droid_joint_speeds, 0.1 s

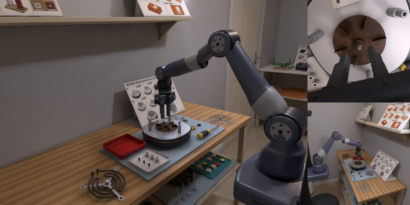R joints -1 46 64 0 70 2, 609 6 144, 1 -1 -100, -1 -100 1, 35. Torso joints 539. Base. Camera -108 803 571, 67 -67 -31, -72 -70 -5

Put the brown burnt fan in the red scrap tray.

[0.00, 0.01, 0.05, 0.04, -0.09, -0.37, 0.68, -0.001, 0.000, 0.000, 0.00]
